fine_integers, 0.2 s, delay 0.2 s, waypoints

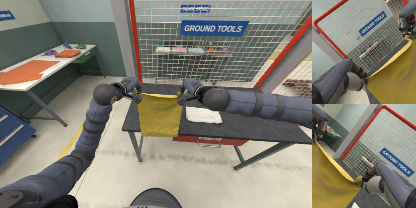R 560 -95 1168, 46 13 -88, 84 25 47, 0, tips 16 43 125, 21 54 127, 8 49 126, -13 47 122, -27 49 109. L 554 135 1167, 46 -11 -88, -85 22 -47, 0, tips 14 -43 124, 22 -50 126, 4 -47 125, -12 -47 121, -28 -49 109. Base. Head 5 45. Camera 131 7 1510, 70 6 -71, 9 -100 0
56005,-9468,116764,16718,22285,5570,0,1642,4294,12490,2113,5441,12659,787,4949,12644,-1284,4692,12194,-2749,4903,10869,55429,13537,116723,-17114,22002,-5495,0,1440,-4289,12377,2218,-4982,12555,359,-4678,12505,-1229,-4680,12139,-2795,-4853,10938,0,0,0,865,7858

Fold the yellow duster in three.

59924,-9426,113956,16498,21946,6189,0,1975,7894,10509,1931,3200,11614,472,3730,11943,-1284,4772,12195,-2755,4947,10917,59371,13645,113820,-16833,21643,-6036,38,1982,-7642,10556,1811,-2808,11485,504,-3762,12029,-1226,-4766,12158,-2787,-4850,10938,-64,1,1,860,7858
